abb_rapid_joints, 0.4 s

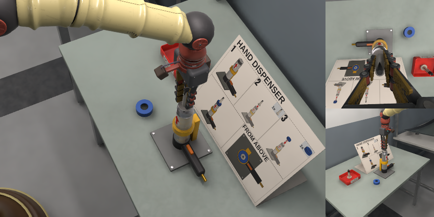R joints 38 46 15 55 0 63 -14, 643 -473 1027, 0 0 -100, 39 92 0, 19. Torso joints 304. Camera 96 -819 2041, 41 32 -86, 65 -76 2
MoveAbsJ [37.6,46.5,15.5,54.6,-0.2,63.2,-14.3], vmax, fine, tool0;
g_MoveTo 18.9;
Set_torso [303.5];

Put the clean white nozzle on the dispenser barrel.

MoveAbsJ [37.6,47.0,15.9,54.6,-0.3,62.1,-14.3], vmax, fine, tool0;
g_MoveTo 0.0;
